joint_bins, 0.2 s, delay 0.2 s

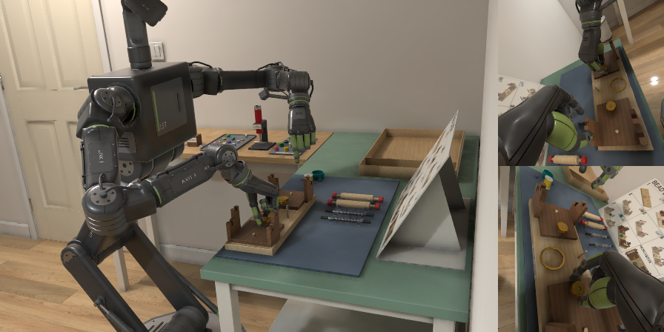R joints 43 48 -56 120 55 -64 11, 418 -107 57, 0 1 -100, 64 77 1, 6, tips -2 31 125, 31 60 126, 7 45 69, -10 42 62, -21 41 56. L joints 80 50 -79 111 92 -59 -11, 445 102 163, 0 0 -100, -35 94 0, 19, tips 15 -23 124, 15 -71 126, 6 -43 74, -10 -40 66, -22 -39 60. Torso joints 405. Base. Camera 927 -1214 608, -41 85 -31, 91 41 -9

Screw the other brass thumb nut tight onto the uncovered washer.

128 128 128 128 128 128 128 0 130 125 128 128 130 128 128 128 128 128 128 128 128 128 128 128 128 128 128 128 128 128 49 128 128 128 128 128 128 128 128 128 128 128 128 128 128 128 128 128 128 128
